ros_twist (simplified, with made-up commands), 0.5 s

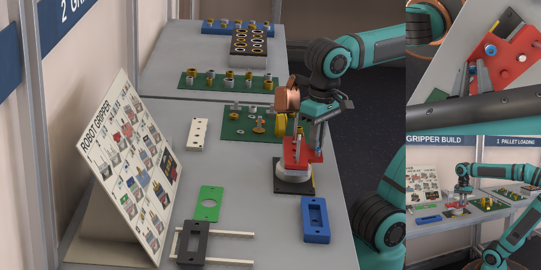R 296 92 86, 0 0 -100, 77 64 0, 13. Camera 729 1506 798, -9 -90 -43, -100 9 3

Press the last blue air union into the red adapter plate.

twist: {linear: {x: 0.000, y: 0.000, z: -0.006}, angular: {x: 0.01, y: 0.01, z: 0.00}}
gripper: {position: 0.028}
